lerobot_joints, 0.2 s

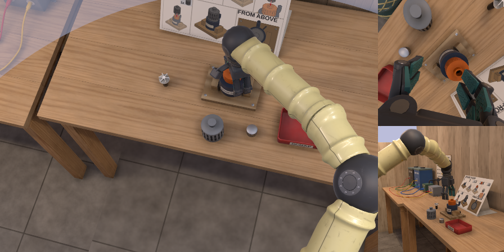R joints 124 2 60 82 -52 -67 110, 755 208 162, 7 5 -100, 70 71 9, 80. Torso joints 494. Camera 148 -124 1507, 28 26 -92, 52 -85 -8
{"j1.pos": 124.4, "j2.pos": 2.0, "j3.pos": 60.0, "j4.pos": 82.2, "j5.pos": -52.4, "j6.pos": -67.1, "j7.pos": 109.7, "grip.pos": 71, "t1.pos": 494.2}

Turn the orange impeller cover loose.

{"j1.pos": 124.7, "j2.pos": -2.4, "j3.pos": 56.9, "j4.pos": 75.3, "j5.pos": -45.8, "j6.pos": -70.4, "j7.pos": 127.6, "grip.pos": 71, "t1.pos": 495.6}
